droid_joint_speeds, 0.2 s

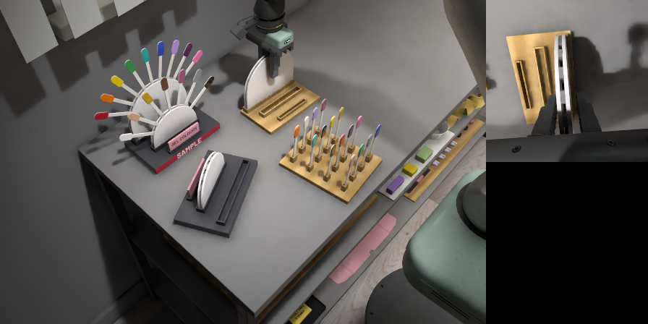R joints 1 35 10 83 -6 62 -77, 621 55 97, 0 0 -100, 100 -5 0, 24. Torso joints 415. Camera 21 716 793, 48 -44 -76, -71 -70 -4

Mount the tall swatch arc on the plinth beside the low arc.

[0.00, 0.03, 0.00, 0.02, -0.01, -0.05, 0.00, 0.78, 0.000]
